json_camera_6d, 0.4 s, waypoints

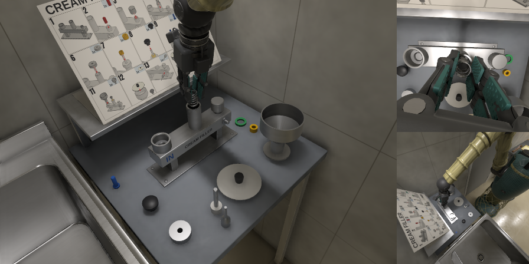R -16 -109 755, -4 62 78, 89 -34 32, 23. Camera 666, -7 -72 -69
{"arm": {"position": [-0.016, -0.109, 0.755], "rotation": [-0.460, -0.709, 0.535, 0.887, -0.338, 0.316], "gripper": 0.023}}

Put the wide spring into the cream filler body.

{"arm": {"position": [-0.015, -0.102, 0.762], "rotation": [-0.460, -0.709, 0.535, 0.887, -0.337, 0.316], "gripper": 0.018}}
